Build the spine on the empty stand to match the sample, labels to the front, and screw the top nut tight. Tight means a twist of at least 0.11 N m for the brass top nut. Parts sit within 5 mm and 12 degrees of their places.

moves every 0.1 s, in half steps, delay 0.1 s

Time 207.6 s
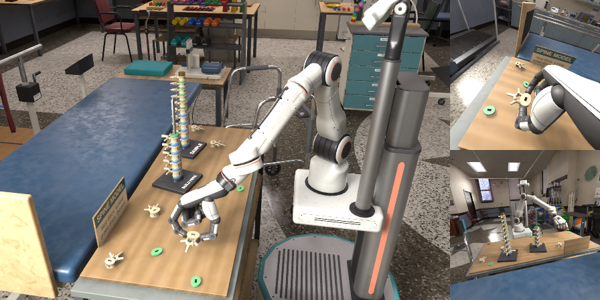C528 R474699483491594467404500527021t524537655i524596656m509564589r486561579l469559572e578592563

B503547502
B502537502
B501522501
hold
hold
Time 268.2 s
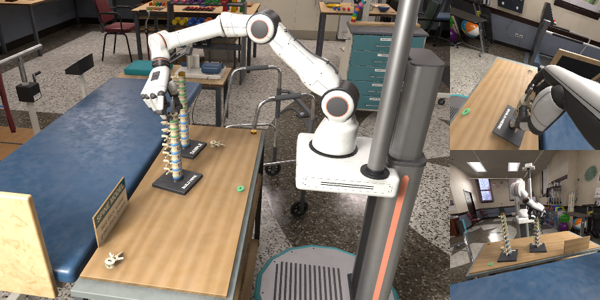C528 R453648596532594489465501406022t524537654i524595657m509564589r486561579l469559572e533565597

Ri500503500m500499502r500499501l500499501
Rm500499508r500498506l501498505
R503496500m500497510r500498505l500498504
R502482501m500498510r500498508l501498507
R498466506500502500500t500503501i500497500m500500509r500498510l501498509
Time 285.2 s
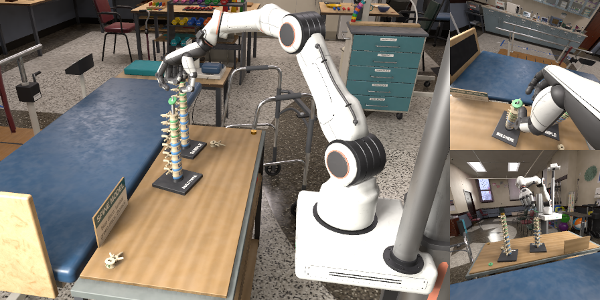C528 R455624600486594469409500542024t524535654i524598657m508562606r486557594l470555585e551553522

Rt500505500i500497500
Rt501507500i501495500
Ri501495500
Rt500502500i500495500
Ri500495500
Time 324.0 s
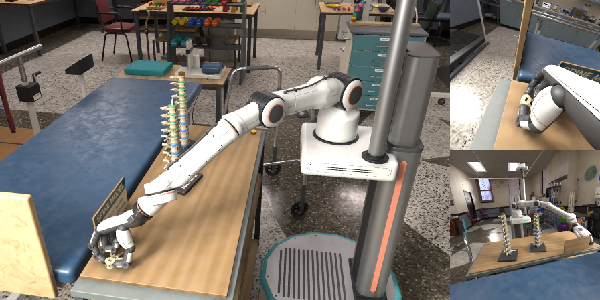C528 R412717480487594468408500538013t524542654i525591656m509561593r486558583l470558575e532617545

R503480502m500502498r499502498l500501498
R505460504501498498500
R514434505508492496500
R525420510515486489500
R538420513520478483500
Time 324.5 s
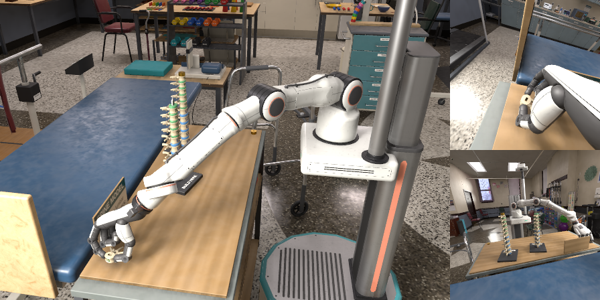C528 R414708481490595472406500535014t524542654i525591656m509563590r485560580l469560572e533605546

R547434517525470476500
R550442524524464473500
R546442536520462473500
R534436555514462471500
R521430570508464471500
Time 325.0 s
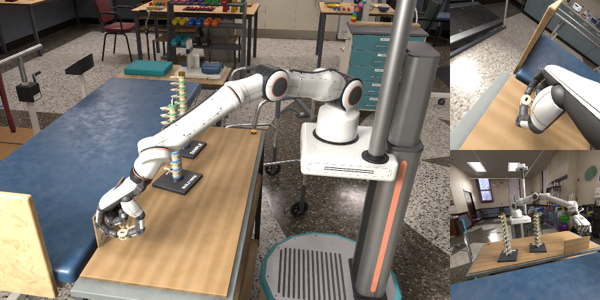C528 R426691488515599492402516509014t524542654i525591656m509563590r485560580l469560572e534593551

R505424588503466475500
R496420601499470477500
R490420609494474481500
R487422609492476484500
R489422611489476487500
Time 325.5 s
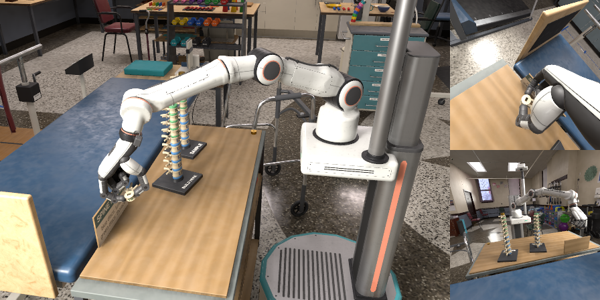C528 R427671514535594500408534482014t524542654i525591656m509563590r485560580l469560572e529586566

R491420610488476489500
R497418609486474492500
R503416604485470494500
R509412606484466498500
R518414605480462500500
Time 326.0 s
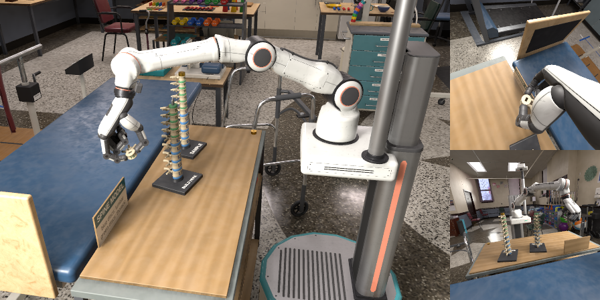C528 R426650542541591499418536456014t524542654i525591656m509563590r485560580l469560572e527581582

R525416608479460502500
R530424611479460505500
R535432615479462505500
R538442617479464505500
R540452621478466506500
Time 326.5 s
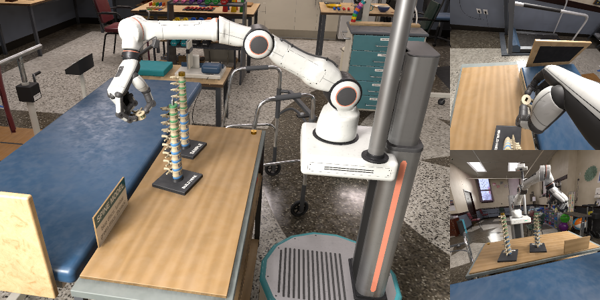C528 R431632567537593496436523427014t524542654i525591656m509563590r485560580l469560572e528576596

R544460616478470506500
R543470601481476506500
R541480579484482505500
R538490553490488503500
R534496532494492501500
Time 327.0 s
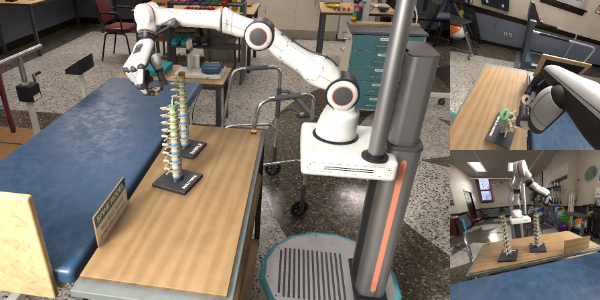C528 R442622596531594487456502410014t524542654i525591656m509563590r485560580l469560572e533571613

R521500513
R508500506498498499500
hold
hold
hold
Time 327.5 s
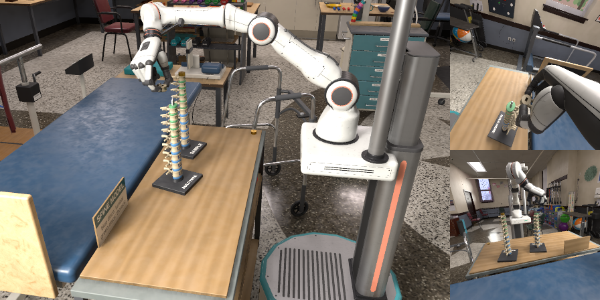C528 R445622599531594485458500409014t524542654i525591656m509563590r485560580l469560572e535570614

hold
R504500498
hold
Rt501505499m500501499r500501499
hold
hold
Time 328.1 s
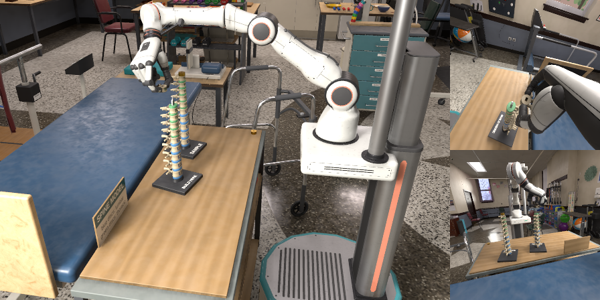C528 R445622598531594486458500409015t525542654i525591656m509564589r486560580l469560572e535570614

R514500498500496500500
R525502493502492501500
R537502490500488503500
R541506488500486503500
R531512491
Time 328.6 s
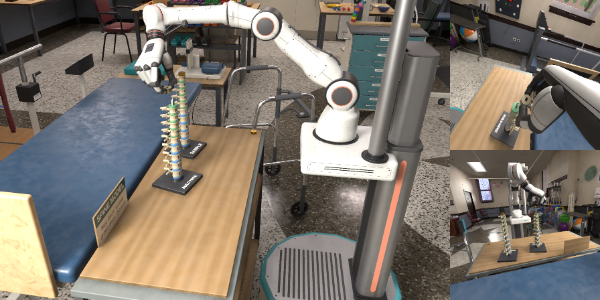C528 R451623597531595488466500406015t525541654i525591656m509564589r486561579l469560572e539563612

R519514494
R508514499
R504512501
R503512500
R503508500
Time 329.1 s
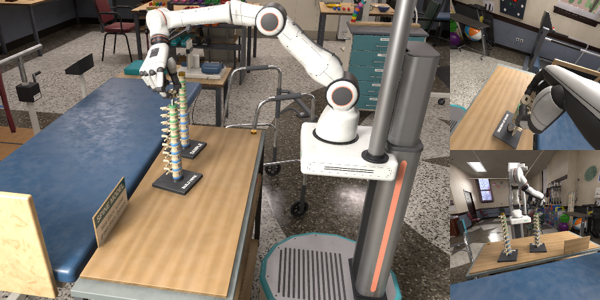C528 R453627596531594489467500406015t525541654i525591656m509564589r486561579l469560572e541562611

R503504500
hold
hold
hold
R503506500
R504514501
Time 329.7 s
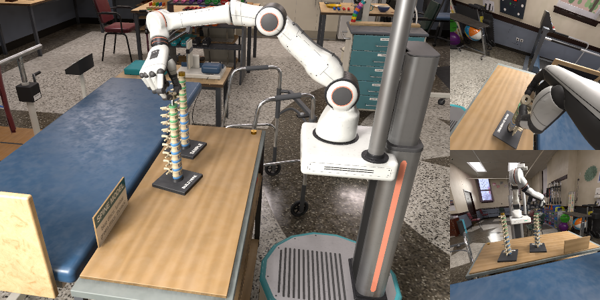C528 R453628596531594489467500406015t525541654i525591656m509564589r486561579l469560572e541562611

R504518501
R503518500
R503518500
R503514500t501504499i501495498
R504508501t500501500i500498500
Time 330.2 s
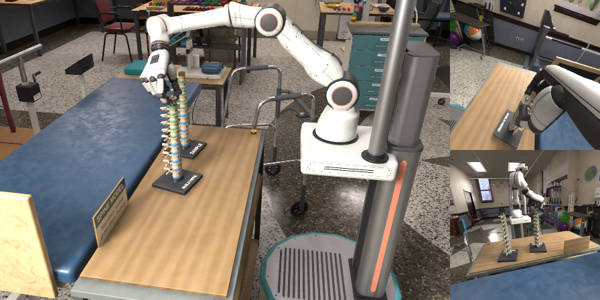C528 R453633596531594489467500406015t525541654i525591656m509564589r486561579l469560572e540562611

Rt500499500i500501500
Rt500499500
Rt500498500i500502500
Rt500498500i500502500
Rt500496500i500503500
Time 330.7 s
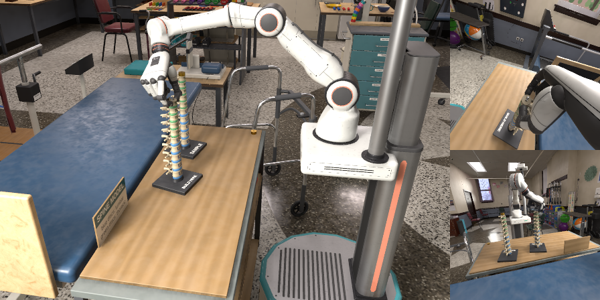C528 R454634596531594489467500406018t524539655i524593657m509564589r486561579l469560572e540562611

Rt500498500m500499504r500499502l500499502
R502496501m500499508r501495505l501496504
R499482502i500501500m500499508r500498508l500498506
R498466506m500500509r500499505l502497506
R501456523499498502500m500499508r500500503l501499508
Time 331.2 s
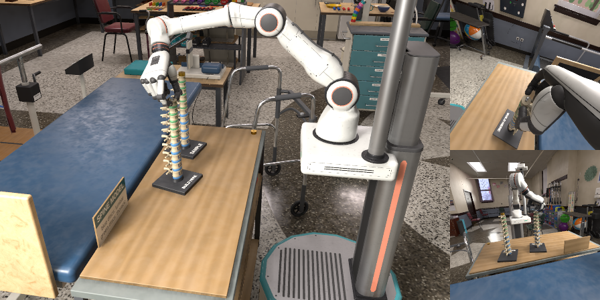C528 R453633596531594489467500406021t524537655i524596657m509563596r486557585l469557576e540562611

R508458543t499499500i499501500m500499506r500500503
R524476572496500502500m500499503r500500503
R542494595495500504500t500499500m500500502r500500503l500500502
R559510610495500504500r500500503
R569520609494498505500r500500503
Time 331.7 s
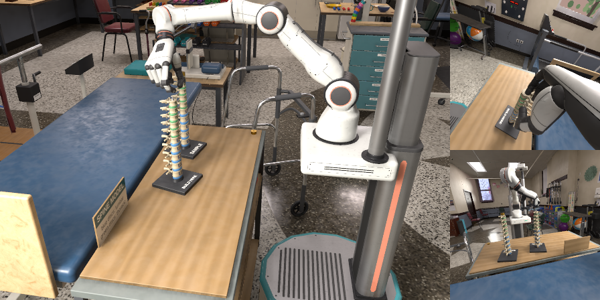C528 R459626613528595486467496406022t524536655i524597657m509562605r486557591l469555584e545560620

R577528605495498506500
R580534601496498505500
R582540595498500506500
R582546595500500507500
R582552592502500507500
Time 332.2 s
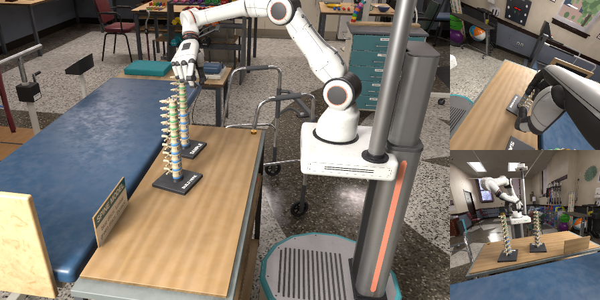C528 R477633638521596482468490406023t524536655i524597657m509562606r486557593l469555585e555555628

R577560591502502507500
R572566587504506505500
R569574585505508504500
R566578583506512502500
R561582582506516502500
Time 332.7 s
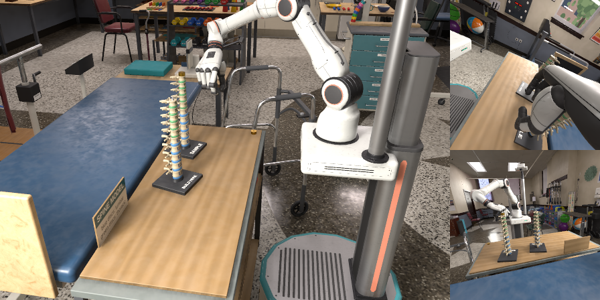C528 R498652665513598483464489407023t524536655i524597657m509562606r486557593l469555585e564556640

R558584580506520502500
R557584581508520503500
R557582581511522505500
R559582582512522507500
R560580581512522507500
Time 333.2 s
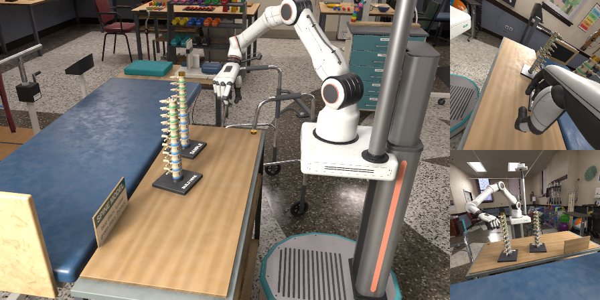C528 R514675687507599486447492415023t524536655i524597657m509562606r486557593l469555585e570563653

R561578579515522506500
R565578577516522505500
R564578572516522505500
R556574556515518503500
R546566536513512502500
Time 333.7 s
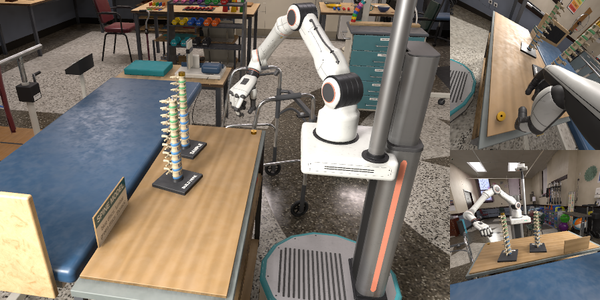C528 R530697708501600495432497427023t524536655i524597657m509562606r486557593l469555585e579571664

R531554515509508501500
R517540500
R506522495
R501506496
hold
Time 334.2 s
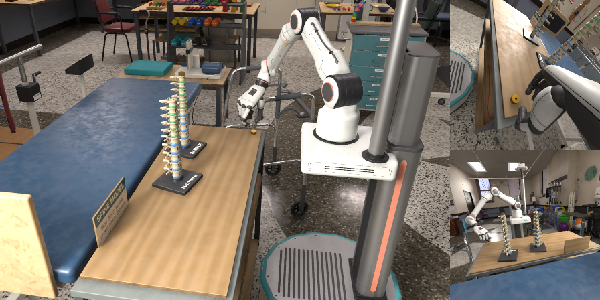C528 R536709712500600499428499430023t524536655i524597657m509562606r486557593l469555585e580574667

hold
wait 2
R500498497
R498498496
hold
hold
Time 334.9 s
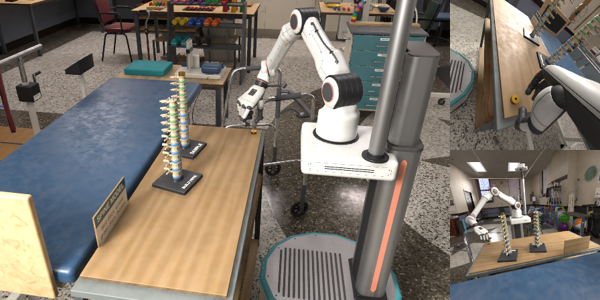C528 R535708711500600500428500430023t524536655i524597657m509562606r486557593l469555585e580573667

hold
R505504489
R507510480
R509526477
R507538480
R505538486
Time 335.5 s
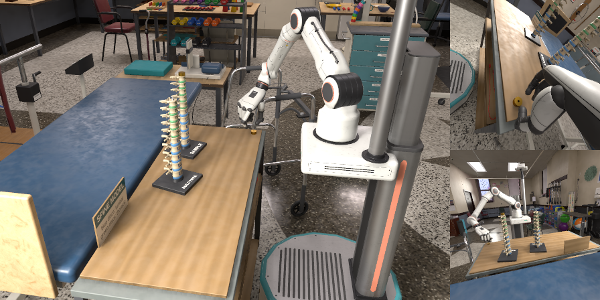C528 R536713708500600500428500430023t524536655i524597657m509562606r486557593l469555585e580574667

R502524494t500503500i500497500
R501512498t501506500i501495500
R501504498i501495500
Rt500503500i501495500
Ri501495500
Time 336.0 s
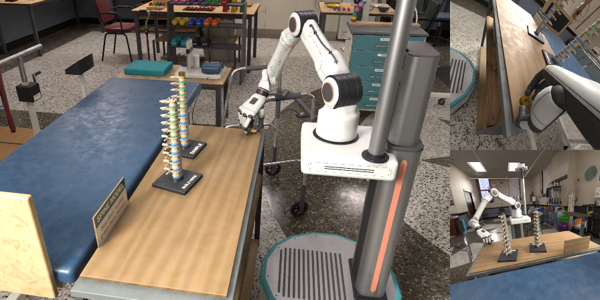C528 R537718707500600500428500430015t525541655i525592657m509562606r486557593l469555585e580576668

Rt500501500i500495500
Rt500502500i500495500
Rt500504500i500499500
Rt500501499i500498499m500500499l501500499
Rt500502498i501496497m500500497r500500498l501501497
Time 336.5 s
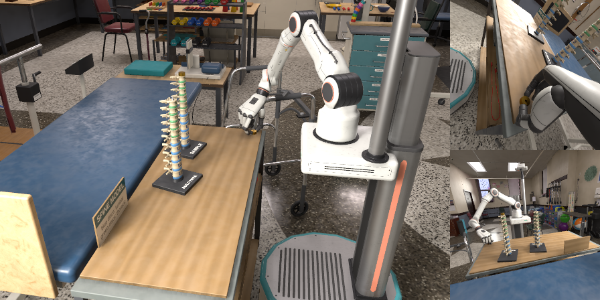C528 R537718707500600500428500430011t524543655i525588657m509562606r486557593l470555585e580576668

Rt500504498i501493497m500499495r500500496l501501496
R501496498i501495497m500500495r500500496l501501496
R500480497t501506498i501494498m500500495r500500496l501501496
R497458498m500500496r500500496l500501497
R484428495499496502500m500500496r499501496l500500497
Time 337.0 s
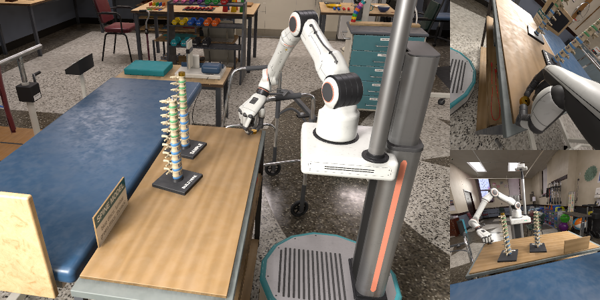C528 R537715707500600500428500430010t525543654i525586656m509562598r486557588l470557579e580574667

R468404489496492502500m500500496r499501496l500501497
R450390481493486502500m500500496r500501496l500501497
R438388472490484503500m500500496r500501496l500501497
R433390466490482503500
R429392461490482503500m500501497r499502498l500501498
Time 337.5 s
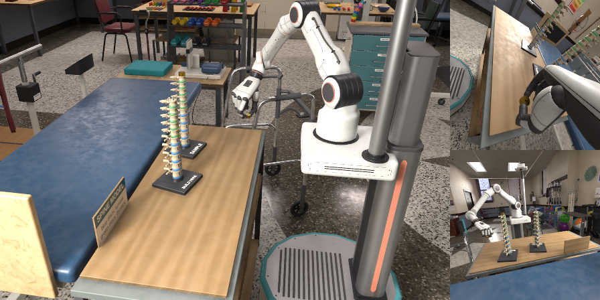C528 R525689703497600496436495423009t525543654i525586656m509562592r486558581l469558574e577563657

R429392455489482502500
R430394454489482502500m500502498r500502499
R434396452492482501500
R433396449493482502500
R434396447494482501500
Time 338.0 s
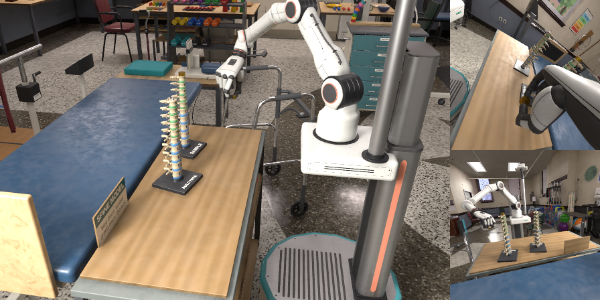C528 R508663692497599489448489415011t525543654i525586656m509564589r486560580l469559573e572559650

R434398444496482502500
R433402439498482503500
R431404432499482502500
R430414427500480500500
R427424420502480501500
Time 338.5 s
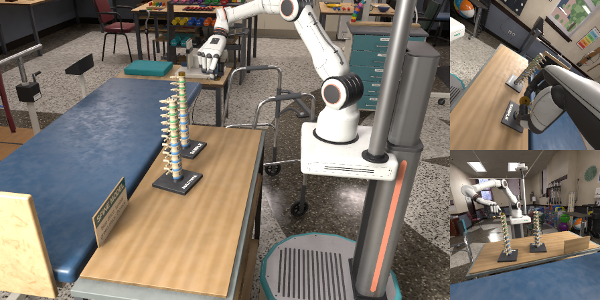C528 R489637677497599487464487408011t525543654i525586656m509564589r486560580l469559573e565555641

R427438410501480498500
R427450400501480498500
R429470394502480497500
R430480389502480497500
R432492386502480497500
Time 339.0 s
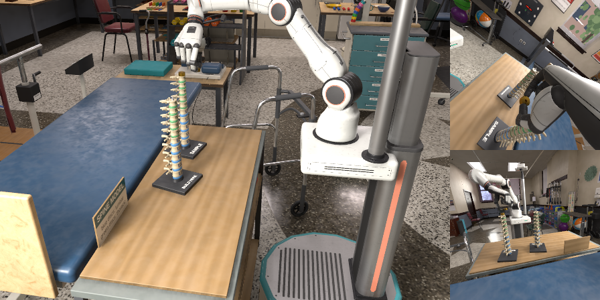C528 R469622652502599490482490402011t525543654i525586656m509564589r486560580l469559573e554558632

R438496385502480497500
R440498379503480500500
R443500382505480504500
R448500381505480506500
R454502383505480506500
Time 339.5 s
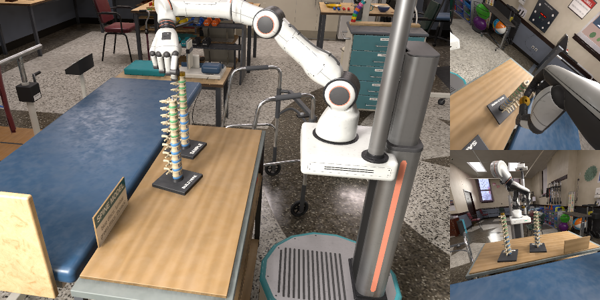C528 R450621618506600496503496400011t525543654i525586656m509564589r486560580l469559573e537568617

R467502396504482508500
R480502416501484508500
R494502441500488507500
R503504462501494506500
R506502485499498504500
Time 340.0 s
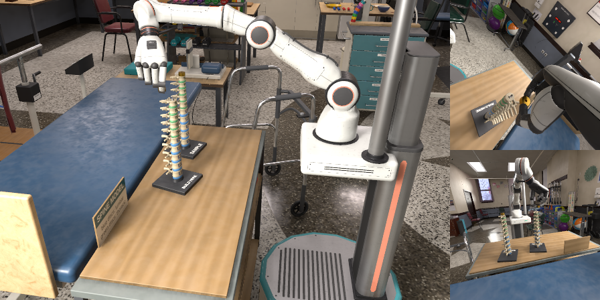C528 R443622594501600500518500402011t525543654i525586656m509564589r486560580l469559573e533570608

hold
hold
hold
hold
hold
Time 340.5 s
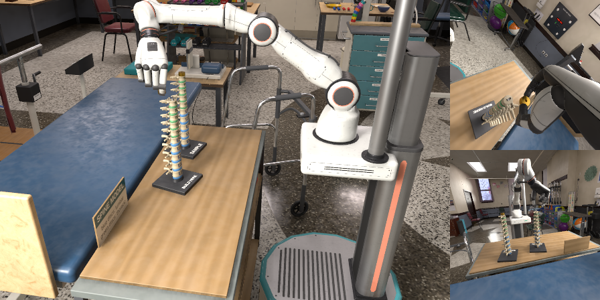C528 R443623593500600500518500402011t525543654i525586656m509564589r486560580l469559573e534569607

R506498502
R505498504
hold
hold
R504498501
hold
